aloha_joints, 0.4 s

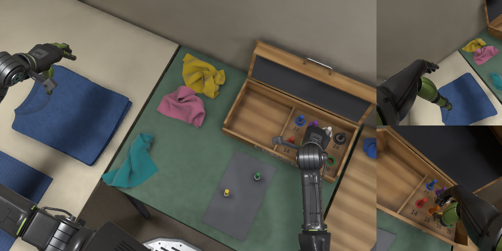R joints 56 33 -46 77 39 -71 29, 642 -243 920, 1 0 -100, 100 1 1, 25, tips 15 27 124, 24 67 125, 6 67 125, -10 40 66, -21 39 59. L joints 3 109 24 97 104 -77 15, 421 450 1225, 0 0 -100, -100 -1 0, 96, tips 15 12 123, 21 -106 124, 4 -106 125, -13 -107 122, -28 -104 102. Torso joints 432. Base. Camera 84 -174 2371, 29 19 -94, 45 -89 -4
[0.058, 1.898, 0.414, 1.696, 1.817, -1.346, 0.265, 1.00, 0.015, 0.012, 0.123, 0.021, -0.106, 0.124, 0.004, -0.106, 0.125, -0.013, -0.107, 0.122, -0.028, -0.104, 0.102, 0.984, 0.583, -0.795, 1.351, 0.681, -1.245, 0.502, 0.26, 0.015, 0.027, 0.124, 0.024, 0.067, 0.125, 0.006, 0.067, 0.125, -0.010, 0.040, 0.066, -0.021, 0.039, 0.059, 0.432, 0.000, 0.000, 0.000]

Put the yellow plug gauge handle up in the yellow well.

[0.059, 1.898, 0.414, 1.696, 1.817, -1.347, 0.265, 1.00, 0.015, 0.012, 0.123, 0.021, -0.106, 0.124, 0.004, -0.106, 0.125, -0.013, -0.107, 0.122, -0.028, -0.104, 0.102, 1.016, 0.599, -0.780, 1.413, 0.708, -1.321, 0.505, 0.32, 0.015, 0.024, 0.124, 0.024, 0.070, 0.125, 0.006, 0.070, 0.125, -0.010, 0.040, 0.066, -0.021, 0.039, 0.059, 0.432, 0.000, 0.000, 0.000]
